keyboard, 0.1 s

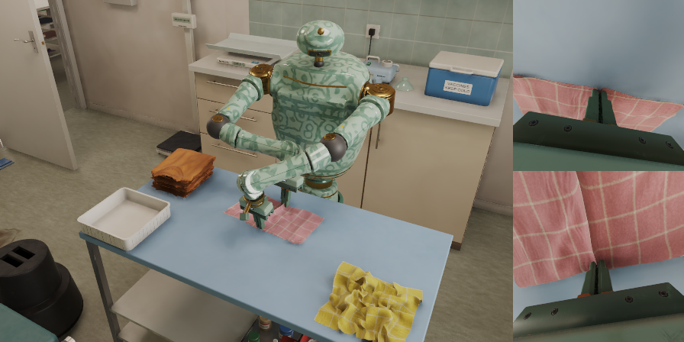R 91 987 1372, -7 99 -8, -82 -1 58, 2. L -3 986 1244, 13 97 18, -79 0 61, 3. Base. Camera 1001, -1 52 85, 100 2 0

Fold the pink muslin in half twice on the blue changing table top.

R> x1 L> x2
